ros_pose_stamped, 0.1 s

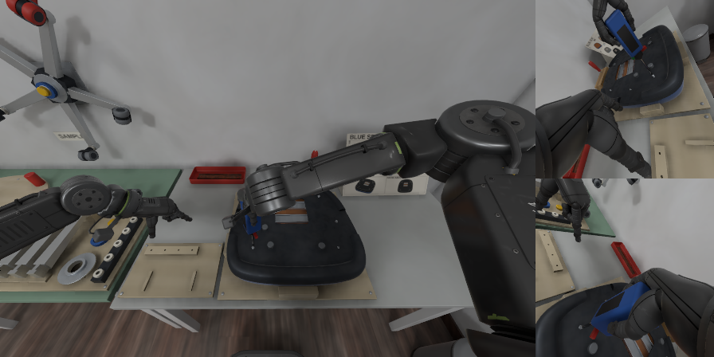R 423 50 1055, 1 -1 -100, 89 46 1, 37, tips 12 12 104, 17 61 105, 3 62 105, -10 62 101, -23 57 92. L 417 267 1010, 0 0 -100, -53 85 0, 60, tips 13 10 103, 13 -88 104, 5 -37 63, -9 -34 56, -18 -33 50. Base. Head 0 42. Camera 138 1 1443, 74 0 -67, 0 -100 0
right_pose: {position: {x: 0.4234, y: 0.0501, z: 1.0554}, orientation: {x: 0.521, y: 0.854, z: -0.001, w: 0.006}}
right_gripper: {position: 0.0367}
right_thumb: {thumb_x: 0.0124, thumb_y: 0.0122, thumb_z: 0.1045}
right_index: {index_x: 0.0174, index_y: 0.0613, index_z: 0.1053}
right_middle: {middle_x: 0.0026, middle_y: 0.0617, middle_z: 0.1050}
right_ring: {ring_x: -0.0103, ring_y: 0.0618, ring_z: 0.1015}
right_little: {little_x: -0.0233, little_y: 0.0574, little_z: 0.0919}
left_pose: {position: {x: 0.4171, y: 0.2672, z: 1.0096}, orientation: {x: 0.277, y: -0.961, z: 0.001, w: 0.001}}
left_gripper: {position: 0.0601}
left_thumb: {thumb_x: 0.0129, thumb_y: 0.0105, thumb_z: 0.1033}
left_index: {index_x: 0.0126, index_y: -0.0878, index_z: 0.1042}
left_middle: {middle_x: 0.0051, middle_y: -0.0366, middle_z: 0.0625}
left_ring: {ring_x: -0.0087, ring_y: -0.0341, ring_z: 0.0555}
left_little: {little_x: -0.0181, little_y: -0.0330, little_z: 0.0502}
base: {forward: 0.0000, left: 0.0000, turn_left: 0.000}
head: {pan: -0.001, tilt: 0.732}

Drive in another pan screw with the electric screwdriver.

right_pose: {position: {x: 0.4218, y: 0.0502, z: 1.0461}, orientation: {x: 0.521, y: 0.854, z: -0.002, w: 0.006}}
right_gripper: {position: 0.0214}
right_thumb: {thumb_x: 0.0123, thumb_y: 0.0361, thumb_z: 0.0994}
right_index: {index_x: 0.0174, index_y: 0.0502, index_z: 0.1030}
right_middle: {middle_x: 0.0021, middle_y: 0.0542, middle_z: 0.1026}
right_ring: {ring_x: -0.0100, ring_y: 0.0568, ring_z: 0.1004}
right_little: {little_x: -0.0233, little_y: 0.0573, little_z: 0.0919}
left_pose: {position: {x: 0.4161, y: 0.2676, z: 1.0098}, orientation: {x: 0.277, y: -0.961, z: 0.001, w: 0.001}}
left_gripper: {position: 0.0604}
left_thumb: {thumb_x: 0.0133, thumb_y: 0.0100, thumb_z: 0.1033}
left_index: {index_x: 0.0126, index_y: -0.0891, index_z: 0.1041}
left_middle: {middle_x: 0.0055, middle_y: -0.0366, middle_z: 0.0630}
left_little: {little_x: -0.0179, little_y: -0.0331, little_z: 0.0502}
base: {forward: -0.0001, left: -0.0001, turn_left: 0.000}
